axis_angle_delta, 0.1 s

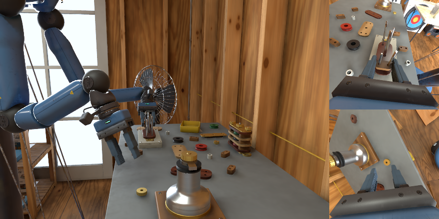R 428 -392 969, 37 -28 -89, -84 32 -45, 42. L 519 117 930, -1 -83 -55, -100 1 0, 43. Base. Camera 445 -1023 1227, 13 97 -20, 99 -13 0

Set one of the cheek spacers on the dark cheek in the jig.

right position: 0.0 0.0 0.0
left position: 0.0 0.0 -1.1; rotation: 0.96 -0.18 0.20 0.2; gripper: 3.3
base: 0.0 0.0 0.0
